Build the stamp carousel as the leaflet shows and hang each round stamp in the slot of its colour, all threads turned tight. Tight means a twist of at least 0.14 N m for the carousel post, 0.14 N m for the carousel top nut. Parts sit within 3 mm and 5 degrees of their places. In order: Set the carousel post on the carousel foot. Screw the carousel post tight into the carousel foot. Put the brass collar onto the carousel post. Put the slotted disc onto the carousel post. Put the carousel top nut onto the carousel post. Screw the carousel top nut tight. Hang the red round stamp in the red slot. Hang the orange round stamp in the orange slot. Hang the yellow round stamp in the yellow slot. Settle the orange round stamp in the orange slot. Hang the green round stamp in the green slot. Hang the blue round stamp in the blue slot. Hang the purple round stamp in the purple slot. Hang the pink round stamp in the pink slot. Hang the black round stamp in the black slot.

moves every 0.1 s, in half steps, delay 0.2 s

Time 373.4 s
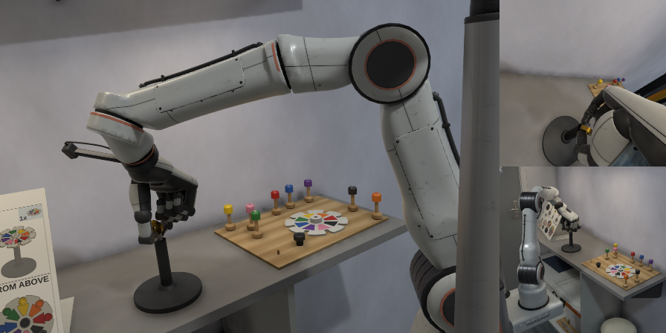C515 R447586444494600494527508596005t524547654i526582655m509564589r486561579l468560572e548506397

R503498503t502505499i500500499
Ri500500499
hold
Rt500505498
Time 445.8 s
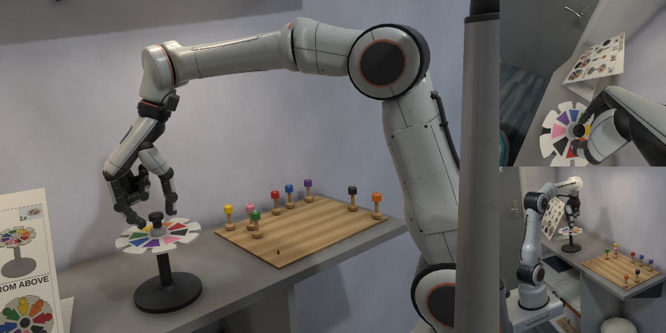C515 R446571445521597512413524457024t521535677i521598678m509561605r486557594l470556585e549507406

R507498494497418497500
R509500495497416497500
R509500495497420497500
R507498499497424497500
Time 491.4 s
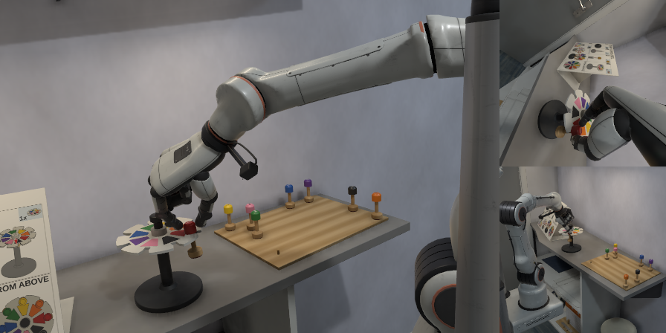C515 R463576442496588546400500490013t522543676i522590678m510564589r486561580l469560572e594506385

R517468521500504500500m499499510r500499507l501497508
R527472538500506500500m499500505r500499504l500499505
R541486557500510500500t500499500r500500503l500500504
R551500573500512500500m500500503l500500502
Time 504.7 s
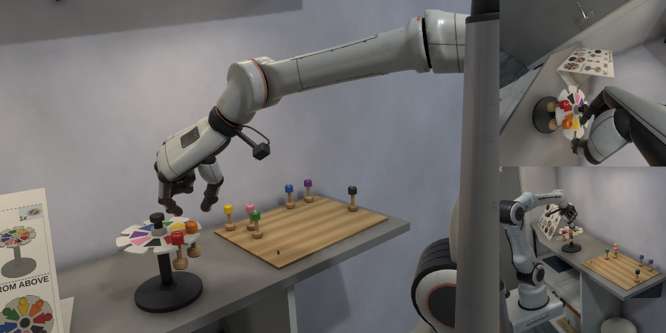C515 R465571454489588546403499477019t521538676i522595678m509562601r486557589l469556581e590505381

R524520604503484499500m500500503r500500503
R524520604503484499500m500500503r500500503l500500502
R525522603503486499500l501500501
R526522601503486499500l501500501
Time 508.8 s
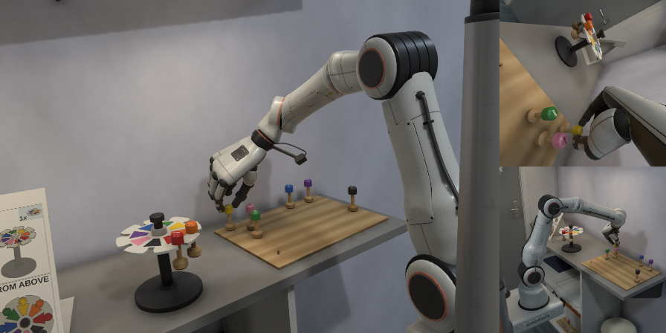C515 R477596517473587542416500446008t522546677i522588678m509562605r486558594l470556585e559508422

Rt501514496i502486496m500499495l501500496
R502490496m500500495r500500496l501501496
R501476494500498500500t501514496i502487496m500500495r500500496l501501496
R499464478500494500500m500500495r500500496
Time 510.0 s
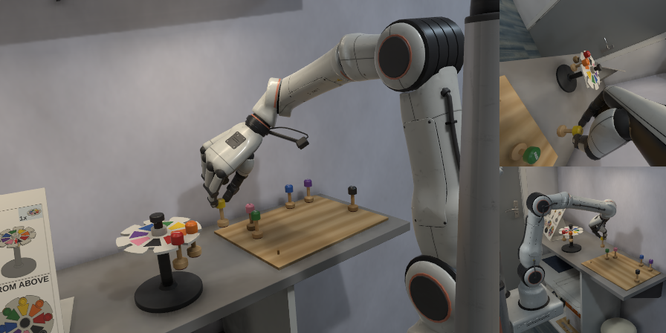C515 R474582491465587534431501428006t522547676i522586678m510562590r486559581l469559573e565504406

R487474416495478498500
R480480426496482498500
R473486438496490498500
R473494453496494498500
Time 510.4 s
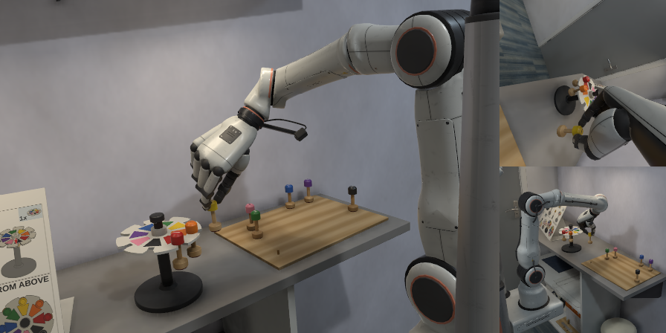C515 R471576471460588527444501417007t522547676i523586678m509564589r486560580l469559572e568503399

R479496469
R488498484
hold
hold
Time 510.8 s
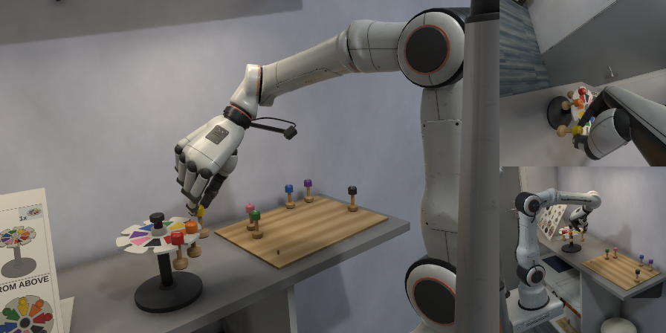C515 R465575462461588525447500415007t522547676i523586678m509564589r486560580l469559572e568503398

hold
hold
hold
hold
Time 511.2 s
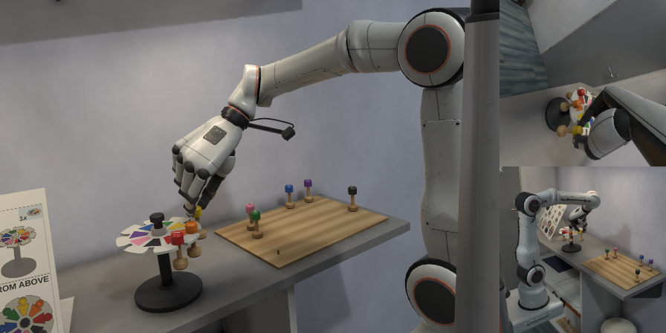C515 R465575462460588524448500415007t522547676i523586678m509564589r486560580l469559572e568503398

hold
R493500490
R485500480
R482500477
R483498479
R486498481502504501500
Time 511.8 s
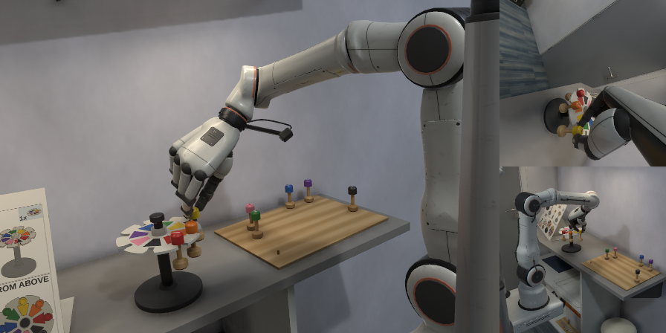C515 R462575458460589524448500415007t522547676i523586678m509564589r486560580l469559572e568503397

R492498483501510503500
R501498483499520502500
R509498480499530502500
R509498474501538503500
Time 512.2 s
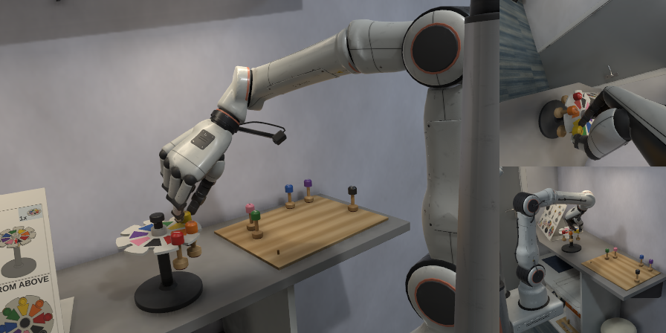C515 R460575455463589528441500420007t521547676i523586678m509564589r486560580l469559572e571503394

R510498472502544501500
R508500471500546500500
R506500472500546500500t500502500i500498500m500500501
R505496474502542501500t499489504i498510504m500498509r500498507l501498507
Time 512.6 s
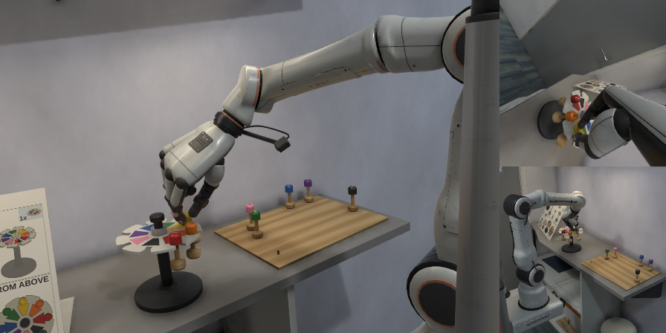C515 R462576450474589538418501443000t522558673i524576675m509564589r486560580l469559572e583504385

R501496477503538503500t499494503i498506503m500498517r500497514l501496513
R501498478501534503500t499498502i499502502l501497511
R498498480502532501500t500504500i500496500r500499507
R499498488502520501500t500499500i500495500
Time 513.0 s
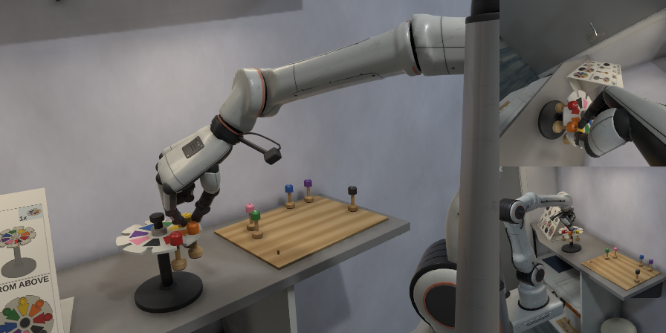C515 R463576445486589544405501470000t521551676i522583678m509561604r486557592l470555583e592505382

R500498496i501495500
Ri500495500
Ri501496500
R502500501500500500500t501506499i501495498m500500498r500500499l500500499
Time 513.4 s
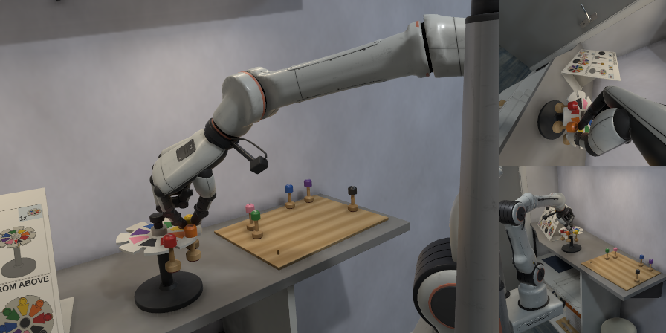C515 R463576443490588546402501478000t521551676i523577678m509562606r486557594l470555584e593506383

Rt500503501i500498500m500500499r500500501l501500500
Rt501504501m500500501r500500501
R502498501t500501501i500502501m500500501r500500501l500500501
Rt500495500i499511500
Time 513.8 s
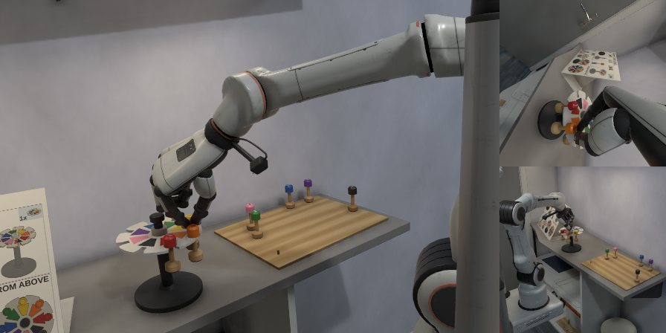C515 R463576443490588546402501478000t521553677i523574679m509562605r486557594l470555584e593506383

Rt500489500i498515500
Rt500484500i498520500
Rt500487500i499514500
hold
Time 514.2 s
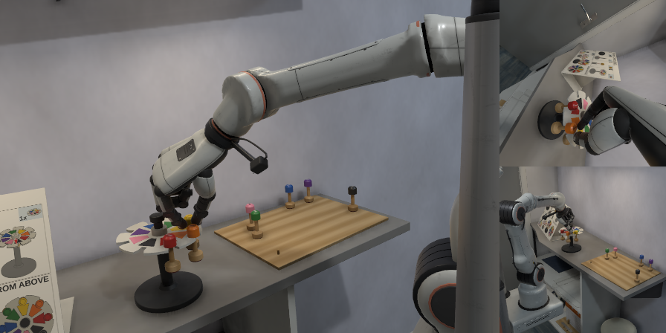C515 R463576443490588546402501478006t521547677i522586678m509562606r486557594l469555585e593506383

hold
hold
hold
hold
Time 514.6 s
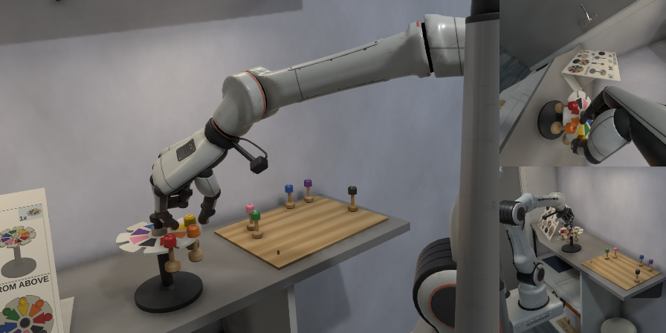C515 R463576443490588546402501478022t521536677i522596678m509562606r486557594l469555585e593506383

hold
R504500495
R507500490
R511500485
R512502483
R509504484
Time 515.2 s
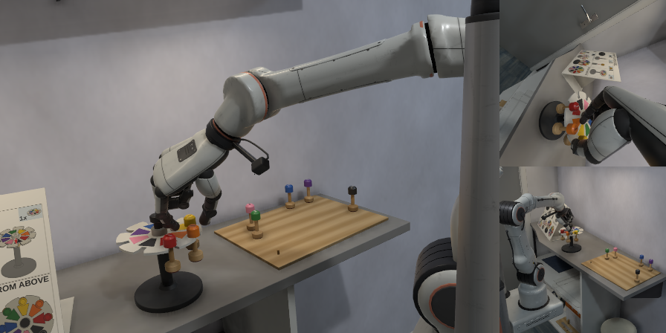C515 R464576441490588546402501478022t521536677i522596678m509562606r486557594l469555585e595506383

R507504490
R505504493
hold
hold
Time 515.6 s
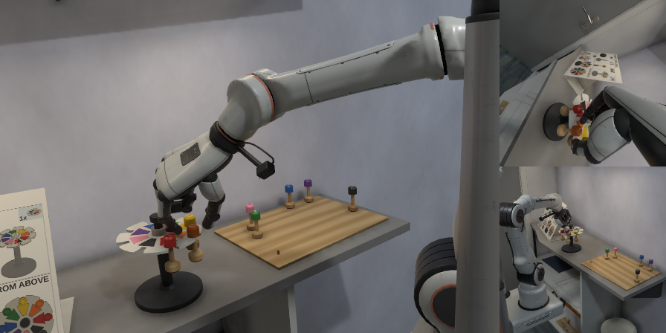C515 R466577439490588546402501478022t521536677i522596678m509562606r486557594l469555585e598507383

R502498501t500503500i499498500
Rt500507500i499494500
Ri500494500
Rt500506500i500493500
Rt500505500i501493500
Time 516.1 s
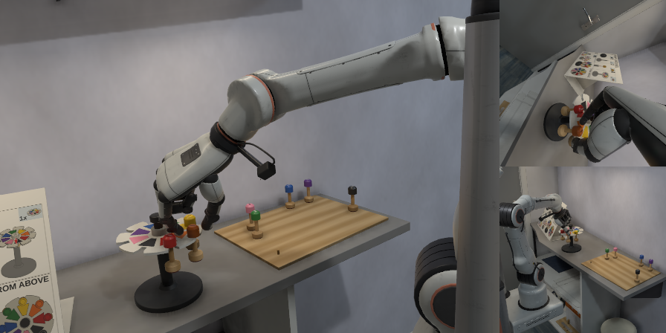C515 R466577439490588546402501478014t521542677i521592679m509562605r486557594l469555585e598507383

Rt500505500i501493500
Rt500501499i500497499
Rt501505498i501494498m500500499r500500499l501500499
Rt501509497i501491497m500500496r500500496l501501496
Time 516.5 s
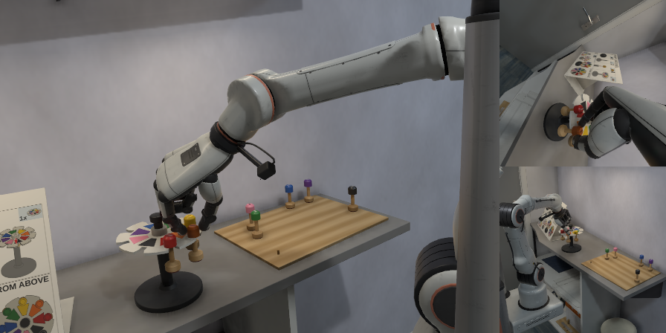C515 R466577439490588546402501478009t521545677i522587679m509562605r486557594l469555585e598507383

Rt501512497i501490497m500499495
Rm500500495r500500496l501501496
R499498502i502490497m500500495r500500496l501501496
R494498504m500500496r500500496
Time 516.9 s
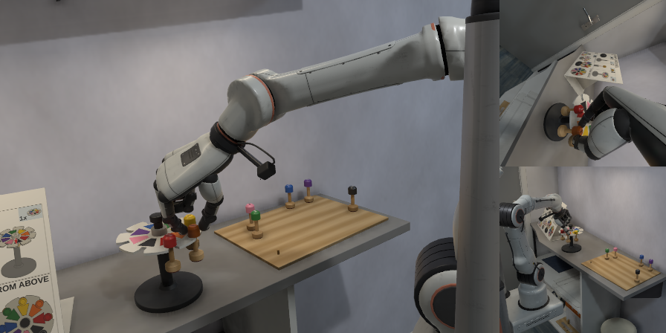C515 R466577439490588546402501478007t521546677i522586678m509562600r486557590l470557580e598507383

R491498505m500500496r500501496l500501497
R493500506m500500496r500501496l500500497
R497500503
Ri501490497m500500496r499501496l500501497
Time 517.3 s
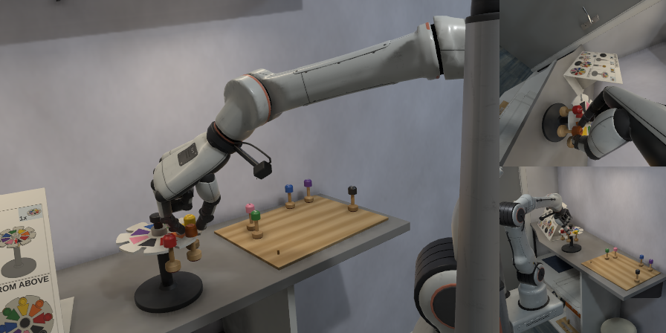C515 R464577439490588546402501478007t521545677i523586678m509562596r486558585l470558576e596506383

hold
Rm500501496r499501497l500501498
Rr500502498l500501498
R499498502
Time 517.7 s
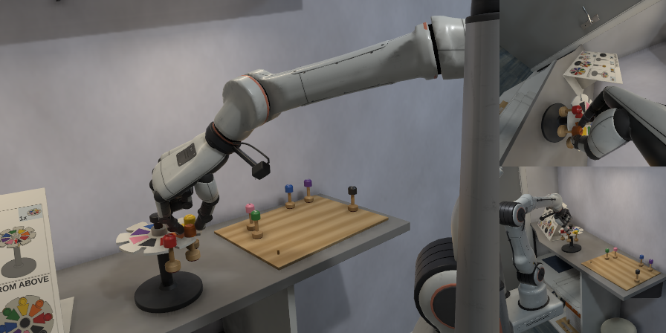C515 R464577439490588546402501478008t521545677i522586678m509563591r486558581l469559573e596506383

R497498503
R497500503m500501499r499502499
hold
hold
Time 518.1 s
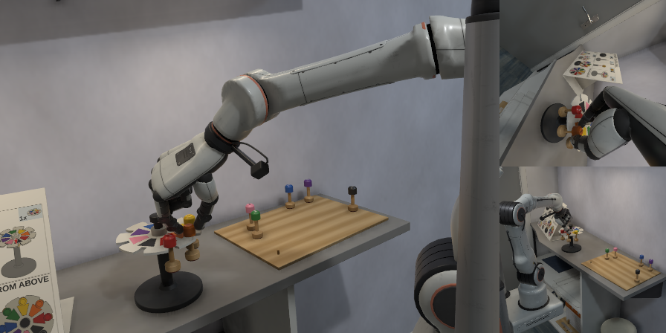C515 R463577440491588546402501478009t521545677i522585678m509564589r485561579l469559572e595506384

Rt501507498i501493498
R500500500500502500500t500502500i500498500r500499500
R500500500500504500500t500499500i500501500
R499498502499504502500t500499500i500502500
R499498502499504502500t500499500i500502500
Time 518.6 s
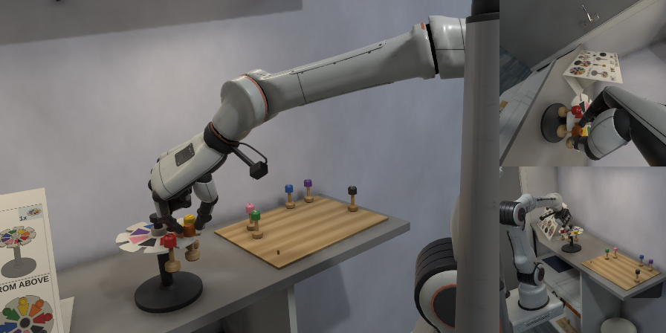C515 R463577440491588546402501480010t521543677i522586679m510564589r485560579l469559572e595506384

R502496501500504500500t500498500i499503500r500501500
R503484503t500494500i499507500m500500503r500499502l500499502
R507470510m500498509r500498506l501498505
R517464527500502500500t500497500m500499506r500499505l502496506
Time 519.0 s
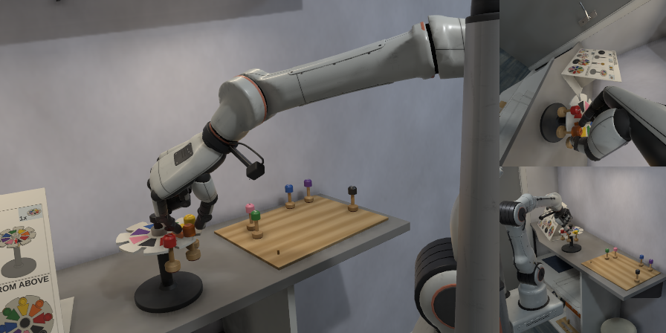C515 R463575440492588546402501482015t521541677i522590678m510564589r486560580l469559572e595506384

R529468548m499498509r500498509l501498507
R539480570500502500500m499499507
R548490584500504500500m499500507r500499507l500500505
R551496588500506500500m500500503r500500503
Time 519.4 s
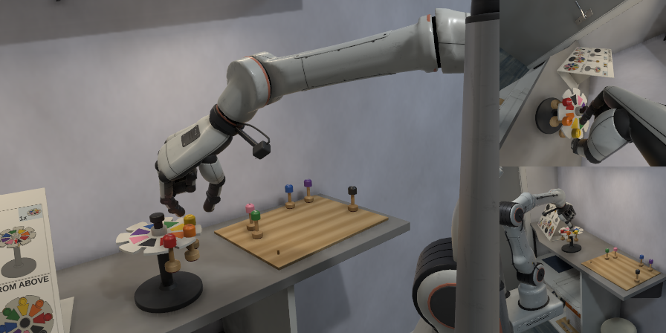C515 R470569452492589546401500483019t521537677i522595678m509561601r486557591l469556581e595506380

R552500590m500500503r500500502
R551502592501504498500r500500501l501500502
R551502592501506498500
R554502591501506498500m500501501
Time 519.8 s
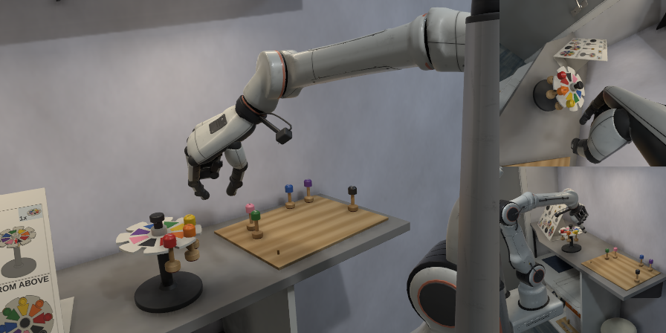C515 R481569472493589546401499486019t521537677i522595678m509561605r486557593l470556584e588506377

R552504590501506498500
R550512585
R544520578501504498500
R533530558
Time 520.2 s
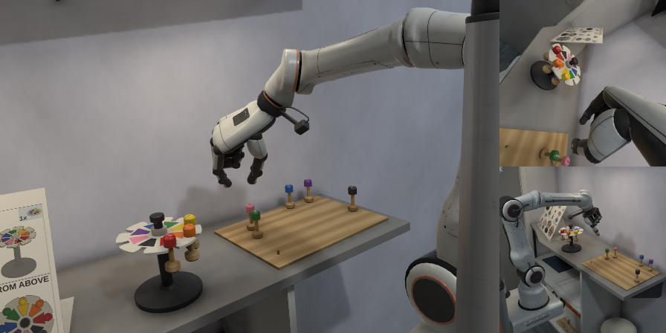C515 R491570489494589545401499489020t521537677i522595678m509562605r486557594l470556585e580504381

R520542535
R510552513503502499500
R504558502
R501548498
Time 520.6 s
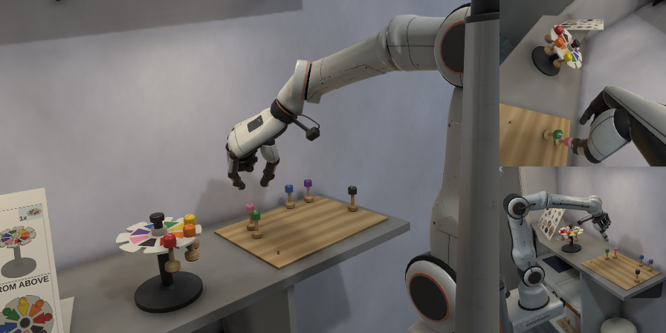C515 R496579498495589545400499490020t521537677i522595678m509562605r486557594l470556585e576503386

R501532498
R501512498
hold
hold
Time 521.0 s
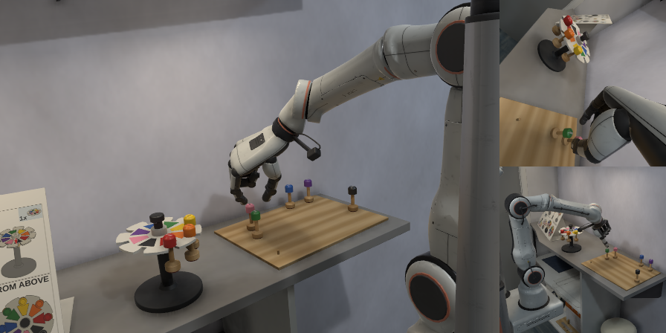C515 R496586498496589546400500491020t521537677i522595678m509562605r486557594l470556585e575503387

hold
R499510506
R500524511
R501536513
R501540512
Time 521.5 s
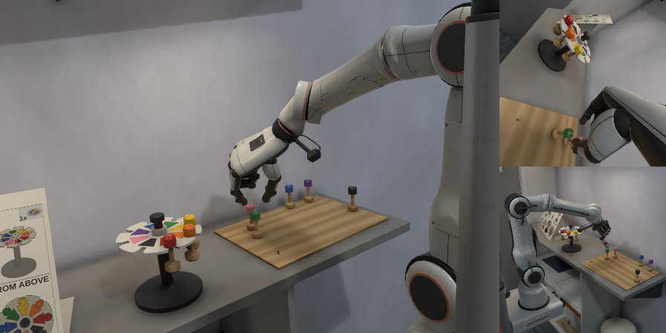C515 R495588499496589546400500491020t521537677i522595678m509562605r486557594l470556585e574503388

R501532507
R502524501
hold
R501502498
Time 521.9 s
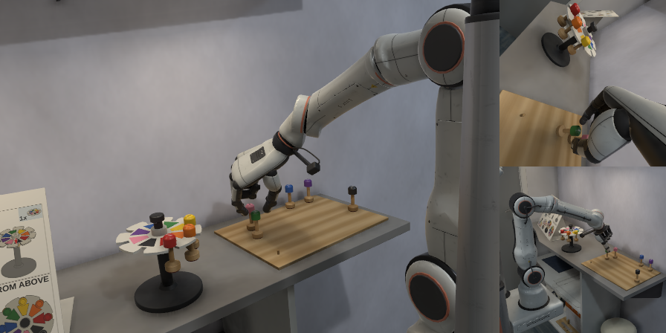C515 R496596501496589546400500491020t521537677i522595678m509562605r486557594l470556585e573503392

R500498500
hold
hold
hold
Rt500506500i500494500
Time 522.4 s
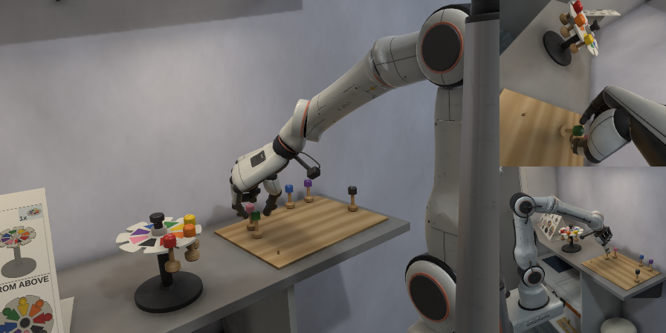C515 R495597501496589546400500491020t521538677i522595678m509562605r486557594l470556585e573503392

hold
Rt500506500i500493500
Rt500506500i500493500
Rt500505500i500493500
Rt500502499i500497499
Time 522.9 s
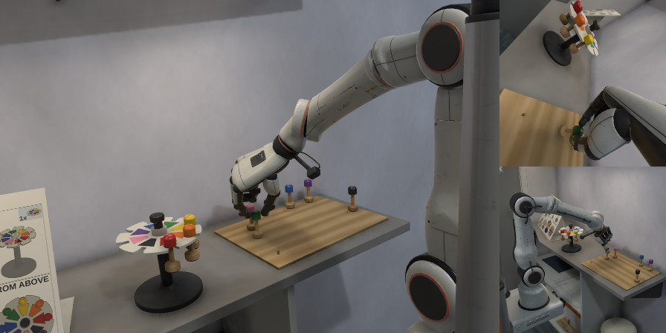C515 R495597501496589546400500491009t521544677i522588679m509562605r486557594l470556585e573503392

Rt501507498i501492497m500500498r500500498l500500498
Rt501513496i502487495m500499495r500500496l501500496
Rt502517495i503485495m500499495r500500496
Rm500500495r500500496l501501496
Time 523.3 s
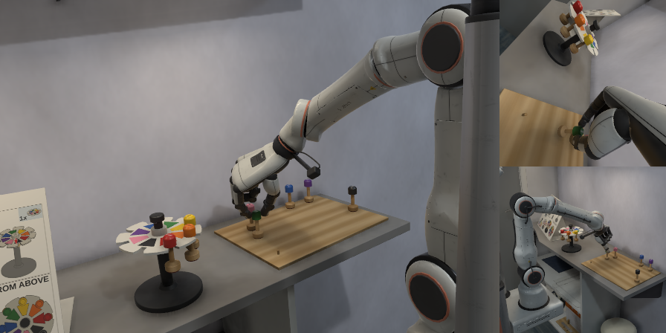C515 R495597501496589546400500491008t521544677i522585678m509562603r486557592l470556583e573503392

R499490497500498500500t502517495i502485495m500500495r500500496l501501496
R495474496500496500500t502516495m500500496r500501496
R480462485500484500500m500500496r500501496l500501497
R458460471500468500500m500500496r500501496l500501497
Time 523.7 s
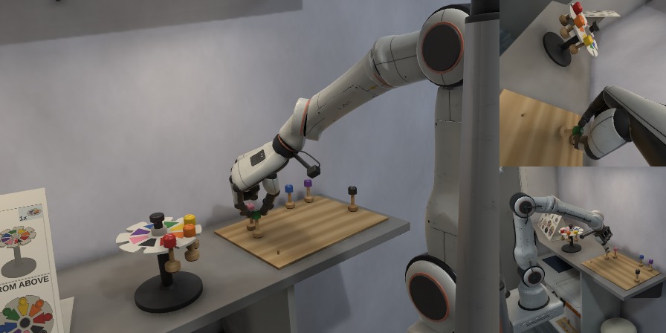C515 R494593500494589546401500488007t521545677i522585678m509562597r486557586l470557578e573503391

R441462461500456500500
R430464456500448500500t502516496m500500496r500501496l500501497
R422466453498442499500
R421466452497442501500m500501497r499502498l500501498
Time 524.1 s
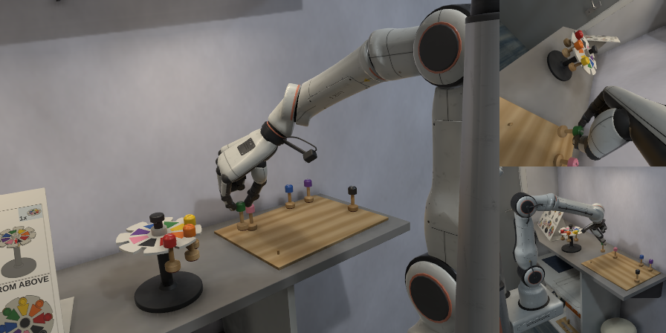C515 R479584491479588543411501454007t521545677i522585678m509562592r486558582l470558574e571503395

R423468451497444501500
R422466448497444501500m500502498r499502499l500501499
R431472448497454501500
R448482444497468501500
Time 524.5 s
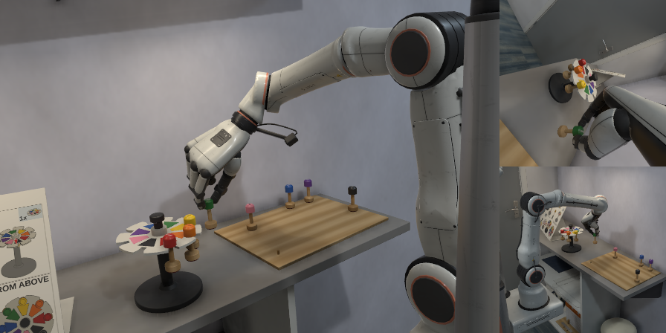C515 R464578481465588532435501424008t521545677i522585678m509564590r486560580l469559573e563504406

R467490446497482501500
R483494458497492501500
R493498475
hold
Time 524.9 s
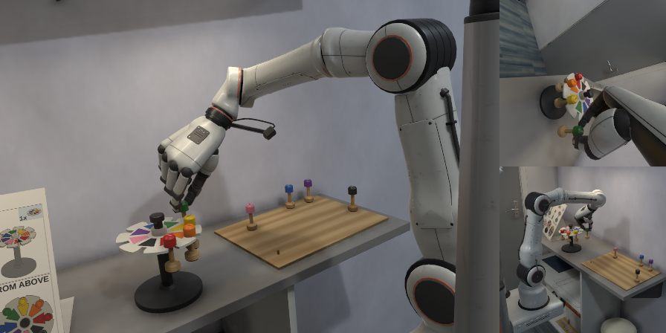C515 R455575470461588525447501415008t521545677i522585678m509565589r486560580l469560572e560505407

hold
R503498499
hold
hold
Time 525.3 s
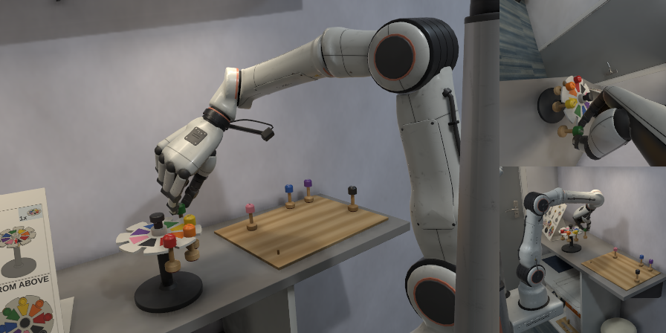C515 R454575468460588525448500415008t521545677i522585678m509565589r486560580l469560572e560504407

R496498489t504519495i503483495r500501499
R490498478t504521494i503481494
R490498472
R494498469i503480493
R499500473500502500500
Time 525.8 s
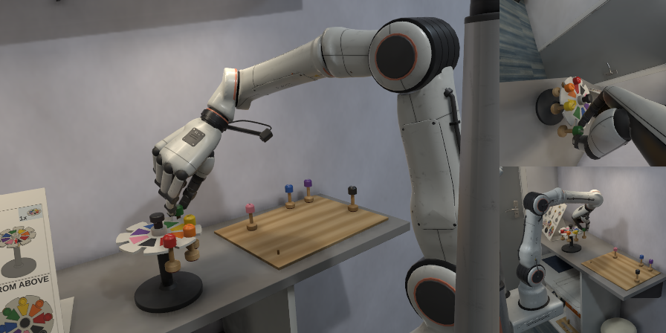C515 R452575465460588525448500415008t522546677i522585678m509565589r486561579l469560572e561504405

R503500477500506500500
R510498482499514502500
R520498485499522502500
R522496484499528502500
